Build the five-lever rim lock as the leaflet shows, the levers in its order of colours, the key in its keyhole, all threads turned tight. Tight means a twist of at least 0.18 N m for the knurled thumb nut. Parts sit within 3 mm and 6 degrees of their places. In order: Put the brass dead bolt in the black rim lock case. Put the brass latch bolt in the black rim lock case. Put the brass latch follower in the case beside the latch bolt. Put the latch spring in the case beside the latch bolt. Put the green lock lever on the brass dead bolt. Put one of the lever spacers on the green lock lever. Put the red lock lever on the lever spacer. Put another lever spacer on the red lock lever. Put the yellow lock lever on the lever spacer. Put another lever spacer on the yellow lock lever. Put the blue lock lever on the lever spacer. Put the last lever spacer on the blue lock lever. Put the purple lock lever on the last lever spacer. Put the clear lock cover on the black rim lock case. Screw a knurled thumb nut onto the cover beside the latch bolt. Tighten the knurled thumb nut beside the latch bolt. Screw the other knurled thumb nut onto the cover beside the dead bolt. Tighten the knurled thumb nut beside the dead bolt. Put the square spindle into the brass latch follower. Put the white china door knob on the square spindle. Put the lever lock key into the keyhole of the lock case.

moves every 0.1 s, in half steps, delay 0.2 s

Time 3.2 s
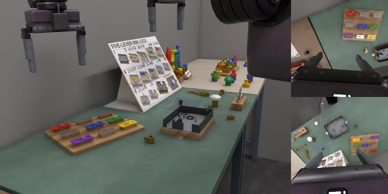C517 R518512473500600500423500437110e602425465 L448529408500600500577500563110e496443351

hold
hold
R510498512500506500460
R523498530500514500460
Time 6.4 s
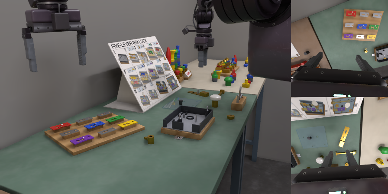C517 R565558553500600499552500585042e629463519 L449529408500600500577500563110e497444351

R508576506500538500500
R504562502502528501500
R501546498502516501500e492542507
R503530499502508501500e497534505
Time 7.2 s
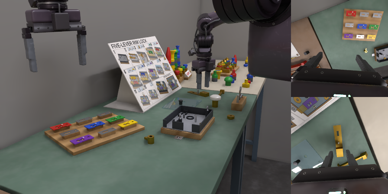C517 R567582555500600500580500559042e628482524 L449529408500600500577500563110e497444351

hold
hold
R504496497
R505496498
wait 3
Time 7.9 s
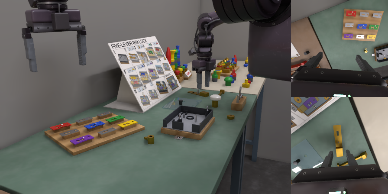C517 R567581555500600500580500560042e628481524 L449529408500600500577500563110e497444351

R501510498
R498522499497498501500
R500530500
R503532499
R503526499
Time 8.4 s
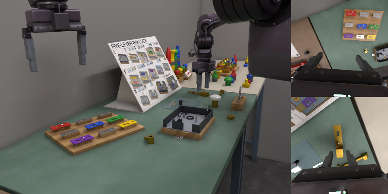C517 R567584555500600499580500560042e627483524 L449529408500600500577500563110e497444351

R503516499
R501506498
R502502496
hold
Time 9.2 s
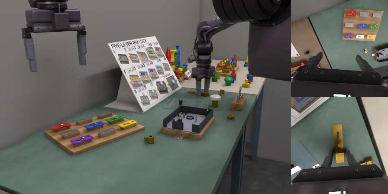C517 R567590555500600499580501560042e626486524 L449529408500600500577500563110e497444351

hold
hold
hold
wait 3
R502482496500502500500
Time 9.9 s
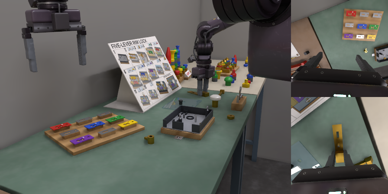C517 R567590555500600500580500560025e626486524 L449529408500600500577500563110e497444351

R499466488500504500500
R491454464500508500500
R484454435500514500500
R476460411500522500500
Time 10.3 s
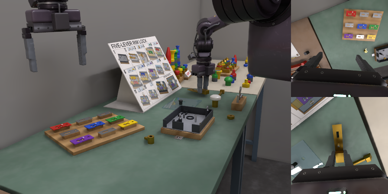C517 R566585553500600500581500558025e627484524 L449529409500600500577500563110e497444351

R470468397500526500500e490486497
R470476392500530500500
R470480392500532500500
R471484395497534501500
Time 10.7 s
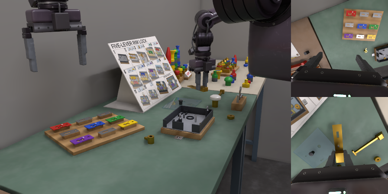C517 R560578533500600500590500544025e629481524 L449529408500600500577500563110e497444351

R471486395497536501500e457488492
R471488395500536500500e447484489
R471488395500536500500e441482483
R471492395497538501500e438482480
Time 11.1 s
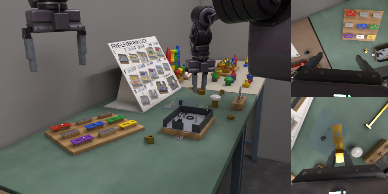C517 R553575510500600500598500519025e623479523 L449529408500600500577500563110e497444351

R472494398500538500500
R472492398500536500500e429496472
R472494396499536502500e428490465
R471496395499534502500e424500459
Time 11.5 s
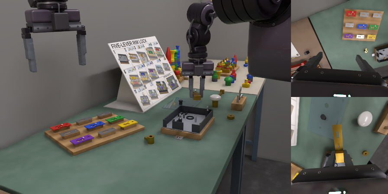C517 R546573487500600500600500491025e609477519 L449529408500600500577500563110e497444351

R470498392498532499500e422498451
R470498392500530500500e420494441
R472500398500526500500e427502440
R476506411499520502500e442514450
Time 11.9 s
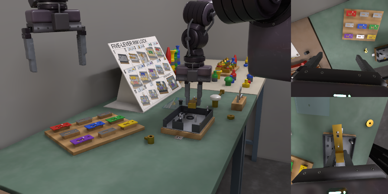C517 R538573463500600500594500466025e592475510 L449529408500600500577500563110e497444351

R482508430499514502500
R491514460499508502500
R499520484
R502514496
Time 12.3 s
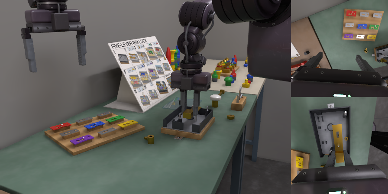C517 R533575445500600500589500454025e579477498 L449529408500600500577500563110e497443351

R503502499500500500500
hold
hold
R503498499
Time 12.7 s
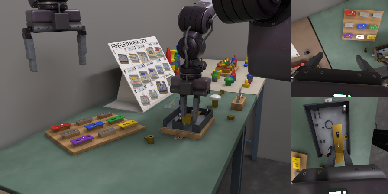C517 R533577444499600499588500453025e577480497 L449529408500600500577500563110e497443351

R503502499
R503508499
R503510499
R503508499
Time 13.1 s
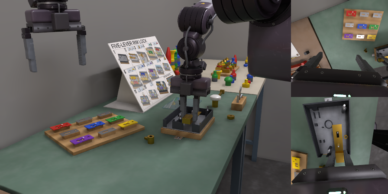C517 R533578444499600500588500453025e577480497 L449529408500600500577500563110e497443351

R503508499
R503510499
R503510499
R503508499
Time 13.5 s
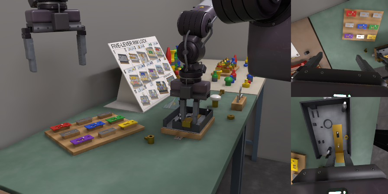C517 R533581444499600500588500453025e576481496 L449529408500600500577500563110e497443351

R503508499500500500500
R503508499
R503508499
R504508500
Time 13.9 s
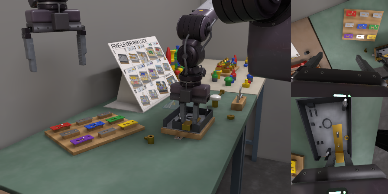C517 R533583444500600499588500453025e576483496 L449529408500600500577500563110e497443351

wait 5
R502500501
hold
R503498499
hold
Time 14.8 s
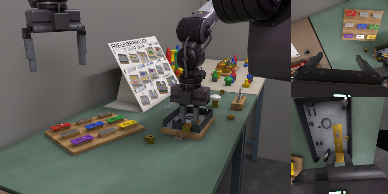C517 R533585444500600499588500453025e576484496 L449529408500600500577500563110e497443351

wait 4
R504498502500500500510
R504498502500500500505
hold
hold
R503496499
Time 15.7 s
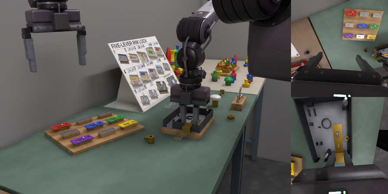C517 R533585444500600499588500453025e576484496 L449529408500600500577500563110e497443351

R503480499
R504462502
R510456512
R517458529
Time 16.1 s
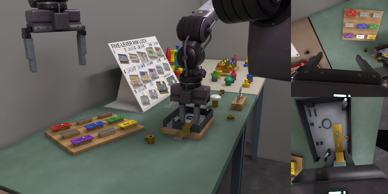C517 R533583444500600499588500453030e576483496 L449529408500600500577500563110e497443351

R533466559
R547476589500500500493
R556486605e584478563
R559490613
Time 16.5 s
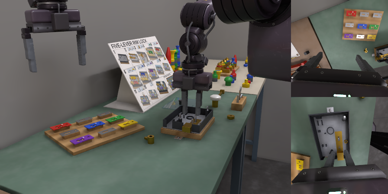C517 R536574451499600500588500453030e583478503 L449529408500600500577500563110e497443351

R559492613
R560496612
R559498613e596492531
R560500616e594494523
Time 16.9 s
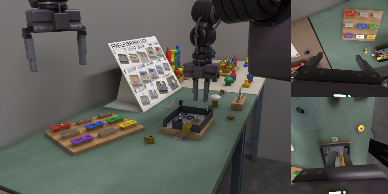C517 R548572476499600499588500453023e604474516 L449529409500600500577500563110e497443351

R561500614e588500516
R561502614e583498509
R561506614
R558506615
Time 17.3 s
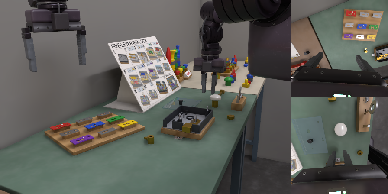C517 R561572501500600499588500453023e626473522 L449529408500600500577500563110e496443351

R559508613
R559510613
R558514611503498499500e526506498
R555518607e518514500
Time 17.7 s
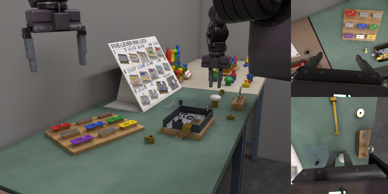C517 R574574527500600499588500453023e642474523 L449529408500600500577500563110e496444351

R547520592e507524504
R539526569e500524504
R521528538
R509526514
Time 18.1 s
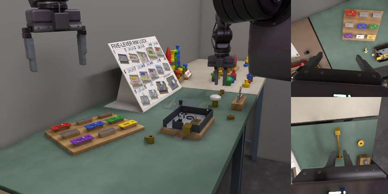C517 R586578550500600500589500454023e648478522 L449529408500600500577500563110e496444351

R501514503
hold
hold
hold
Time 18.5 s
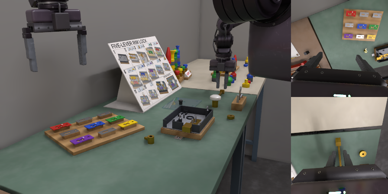C517 R589583556500600500589500454023e647481523 L449529408500600500577500563110e497444351

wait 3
R502498496
hold
R501498498
hold
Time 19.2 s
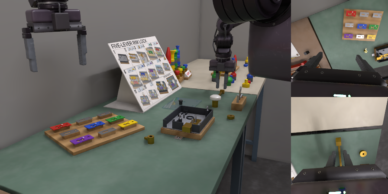C517 R588583555500600500589500454023e647481523 L449529408500600500577500563110e497444351

hold
R501510498
R499520497500502500500
R499524497
R499526497
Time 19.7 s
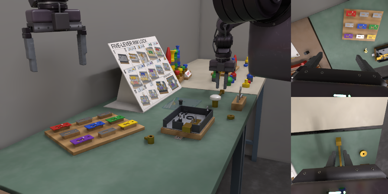C517 R588584555500600500589500454023e647481523 L449529408500600500577500563110e497444351

R501524498
R501516498
R503506499
hold
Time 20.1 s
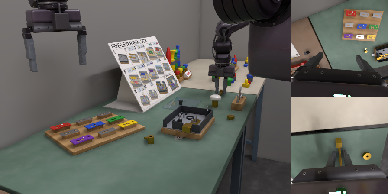C517 R588589555500600500588500453023e645484524 L449529408500600500577500563110e497444351

hold
R501498498500500500476
hold
hold
hold
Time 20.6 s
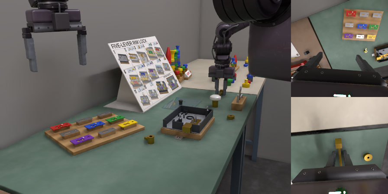C517 R588590555500600500588500453023e645484524 L449529408500600500577500563110e497444351

hold
hold
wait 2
R501482498500498500500
R499464493500492500500
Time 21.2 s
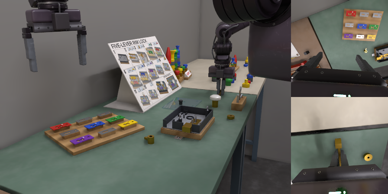C517 R588590555500600500588500453007e645484524 L449529408500600500577500563110e497444351

R489446478500480500500
R479440462500468500500
R468442448500460500500
R460452437498452499500
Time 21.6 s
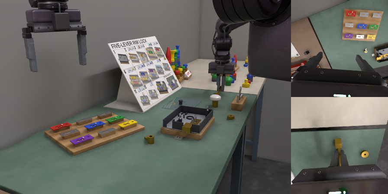C517 R586584553500600500592500460007e647481523 L449529409500600500577500563110e497444351

R458462433498448499500
R458468433499446502500
R460474434499444502500
R461476435500442500500
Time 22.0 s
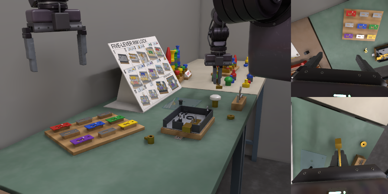C517 R578573540500600500600500494007e644476523 L449529408500600500577500563110e497444351

R460480437500442500500
R462482438500442500500e455476495
R462484438500442500500
R463486441498440499500
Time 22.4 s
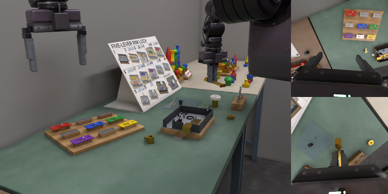C517 R569568526500600500593500538007e638472522 L449529408500600500577500563110e497444351

R463488441498440499500
R463488441499440502500
R466488440499440502500
R465490442499440502500e448480482
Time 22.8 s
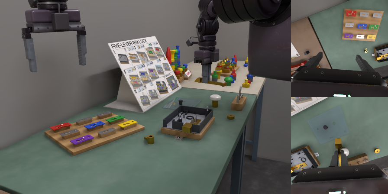C517 R560565513501600500566499575007e627467521 L449529408500600500577500563110e496443351

R463492441500440500500
R463494441500440500500
R464494439500440500500
R464494439500442500500
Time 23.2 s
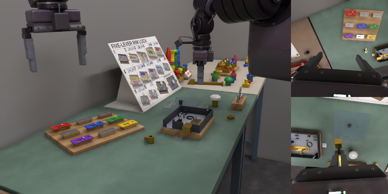C517 R551564500501600500525500597007e617463517 L449529408500600500577500563110e496443351

R462496438499442502500
R460498437499442502500
R460502437500442500500
R460504434500444500500
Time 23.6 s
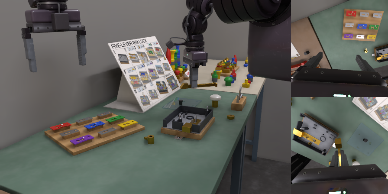C517 R542563486500600500479500598007e604461512 L449529408500600500577500563110e496443351

R459506432500446500500e438494450
R459510432500446500500
R459518432499450502500
R460528433499454502500
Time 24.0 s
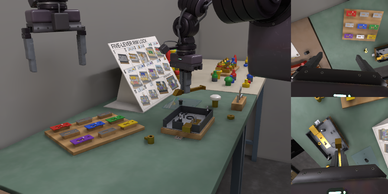C517 R532564472501600501440500580007e591460502 L449529408500600500577500563110e497443351

R468538448500462500500
R478542464500472500500
R491538482499484502500
R500528496499494502500
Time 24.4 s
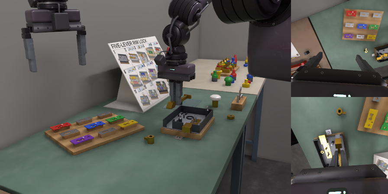C517 R523571458501600501416500554007e579463491 L449529408500600500577500563110e497443351

R504514500
R504502500500500500500
hold
hold
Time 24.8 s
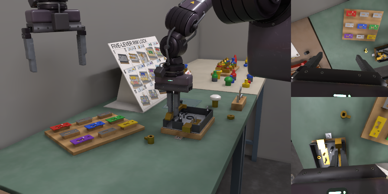C517 R522578455500600500412500547007e575467489 L449529408500600500577500563110e497443351

R503500499
R503504499
R504508500503500499500
R504508500
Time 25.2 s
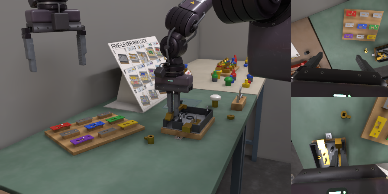C517 R522578455500600500412500547007e575467489 L449529408500600500577500563110e497443351

R503508499500500500500
R503510499e495520504
R502510501e496524507
R502508501e497518505
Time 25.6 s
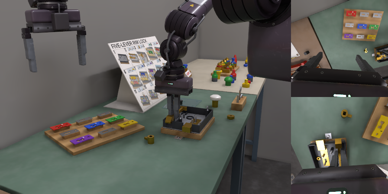C517 R522580455501600501412500547007e574468488 L449529408500600500577500563110e497443351

R503508499e496514500
R504508500
R504508500
R503508499
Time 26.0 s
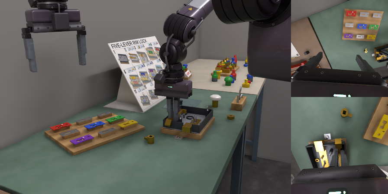C517 R522583455501600501412500547007e574472490 L449529408500600500577500563110e497443351

R503510499
hold
hold
R503498499
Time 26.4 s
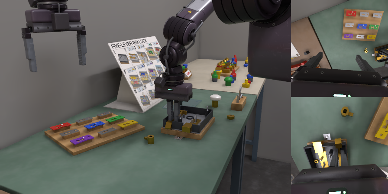C517 R522585455501600502412500547008e573473489 L449529408500600500577500563110e497444351

hold
hold
R503498499500500500500
hold
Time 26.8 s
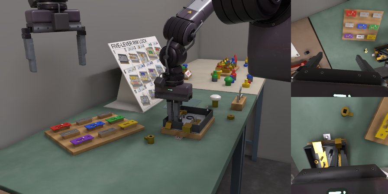C517 R522584455501600501412500547007e573473489 L449529408500600500577500563110e497444351

hold
R503498499496500503500
R503496499490500506500
R503498499488500505500
R503506499
R503508499
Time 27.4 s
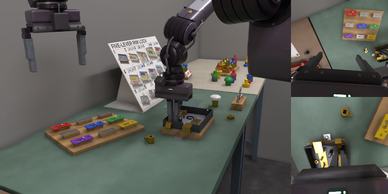C517 R522584455499600499412500547007e575473491 L449529408500600500577500563110e497444351

hold
R503498499
hold
hold
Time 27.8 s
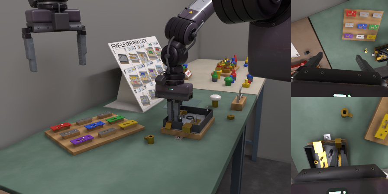C517 R522585455499600496412501547007e575474493 L449529408500600500577500563110e497444351

hold
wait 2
R503498499496500503500
R503496499491500504500
R503498499488502505500
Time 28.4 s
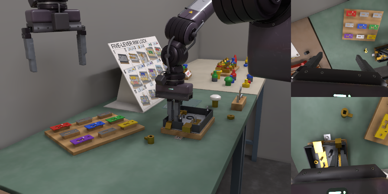C517 R522585455499600496412501547007e576474493 L449529408500600500577500563110e497444351

R503504499
R503508499496500503500
hold
hold
